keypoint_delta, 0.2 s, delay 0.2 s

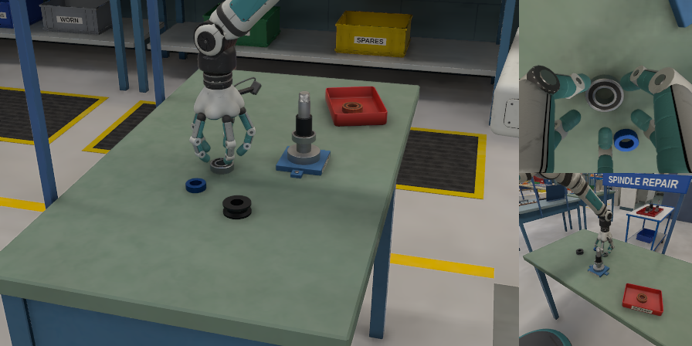R -93 679 1416, 0 100 0, -26 0 -97, 64, tips 0 -40 146, 38 -12 146, 24 32 147, -24 32 147, -37 -12 146. Base. Camera 724, -1 46 89, 100 2 0

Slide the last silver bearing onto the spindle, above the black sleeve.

R501508501499500504497500496t500500500i500500500m500500500r500500500l500500500 B500500500
